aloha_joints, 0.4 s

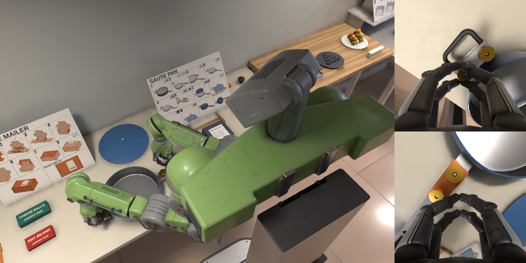R joints -37 40 3 57 137 124 125, 524 142 884, 0 0 -100, 66 75 0, 0, tips 18 -8 146, 18 5 147, -18 6 146, -18 -7 147. L joints 42 -12 74 35 140 119 -126, 409 493 882, 0 0 -100, 73 -69 0, 0, tips 19 5 145, 18 -7 146, -18 -8 144, -18 8 145. Torso joints 760. Base. Camera -261 354 2041, 57 -28 -77, -48 -88 -3
[0.733, -0.208, 1.290, 0.609, 2.440, 2.073, -2.194, 0.00, 0.019, 0.005, 0.145, 0.018, -0.007, 0.146, -0.018, -0.008, 0.144, -0.018, 0.008, 0.145, -0.653, 0.699, 0.051, 0.997, 2.387, 2.167, 2.186, 0.00, 0.018, -0.008, 0.146, 0.018, 0.005, 0.147, -0.018, 0.006, 0.146, -0.018, -0.007, 0.147, 0.760, 0.000, 0.000, 0.000]

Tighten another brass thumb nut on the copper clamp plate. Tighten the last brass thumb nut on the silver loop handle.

[0.732, -0.240, 1.377, 0.520, 2.468, 2.023, -2.921, 0.00, 0.019, -0.005, 0.141, 0.018, 0.009, 0.138, -0.018, 0.002, 0.140, -0.018, -0.007, 0.139, -0.654, 0.712, 0.018, 1.020, 2.380, 2.177, 2.930, 0.00, 0.018, -0.005, 0.145, 0.018, 0.001, 0.145, -0.018, 0.000, 0.144, -0.018, -0.002, 0.145, 0.761, 0.000, 0.000, -0.001]
